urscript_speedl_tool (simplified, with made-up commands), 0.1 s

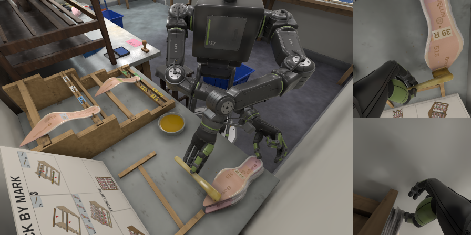R 312 546 300, -24 27 -93, 96 -10 -27, 40, tips 14 19 124, 24 74 125, 7 74 125, -10 40 66, -22 39 59. L 51 514 237, -50 34 -80, -12 -94 -33, 3, tips 12 -38 123, 21 -55 127, 4 -58 126, -12 -59 121, -28 -65 110. Base. Camera 1387, -1 75 67, 100 1 0

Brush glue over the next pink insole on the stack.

right: speedl(in_tool([-0.001, -0.003, 0.000, 0.00, 0.00, 0.00]), a=5)
right: rq_move(146)
right: set_thumb([0.000, 0.000, 0.000])
right: set_index([0.000, 0.000, 0.000])
right: set_middle([0.000, 0.000, 0.000])
right: set_ring([0.000, 0.000, 0.000])
right: set_little([0.000, 0.000, 0.000])
left: speedl(in_tool([0.032, 0.011, 0.005, 0.00, 0.00, 0.00]), a=5)
left: rq_move(255)
left: set_thumb([0.000, 0.000, 0.000])
left: set_index([0.000, 0.000, 0.000])
left: set_middle([0.000, 0.000, 0.000])
left: set_ring([0.000, 0.000, 0.000])
left: set_little([0.000, 0.000, 0.000])
set_base([0.000, 0.000, 0.00])
